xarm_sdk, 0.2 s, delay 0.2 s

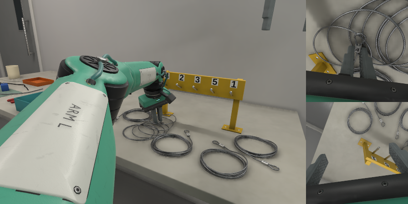R 656 -223 364, 0 0 -100, 0 100 0, 110. L 870 73 22, 27 -17 -95, -29 92 -25, 10. Camera 171 196 333, 94 -14 -32, -14 -99 2
right.set_servo_cartesian([656.4, -223.4, 363.5, 180.0, -0.1, 179.9])
right.set_gripper_position(850)
left.set_servo_cartesian([870.4, 72.5, 21.7, -165.4, 11.3, -159.7])
left.set_gripper_position(79)

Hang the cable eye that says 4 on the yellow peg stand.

right.set_servo_cartesian([656.4, -223.4, 363.6, 180.0, -0.1, 179.9])
left.set_servo_cartesian([863.2, 68.5, 76.9, -161.3, 7.8, -147.3])
left.set_gripper_position(0)
